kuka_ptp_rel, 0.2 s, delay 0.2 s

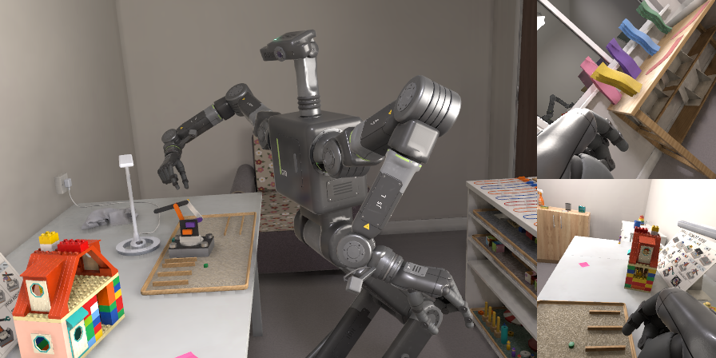R joints 13 109 -42 86 -6 75 101, 296 -467 243, -20 50 -84, 72 66 22, 24, tips 15 20 125, 16 74 126, 7 43 75, -10 40 66, -21 39 59. L joints 8 119 -62 126 62 -89 158, 46 622 170, -37 25 -89, 52 -74 -42, 35, tips 15 -12 124, 15 -81 125, 7 -44 74, -10 -41 66, -22 -39 60. Torso joints 283. Base. Camera 665 1323 696, -35 -90 -24, -92 38 -7

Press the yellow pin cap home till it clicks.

R: PTP_REL {A1 -1.35, A2 1.52, A3 3.30, A4 3.11, A5 -5.11, A6 -2.25, A7 -1.01}
R: GRIP(24.0)
L: GRIP(35.4)
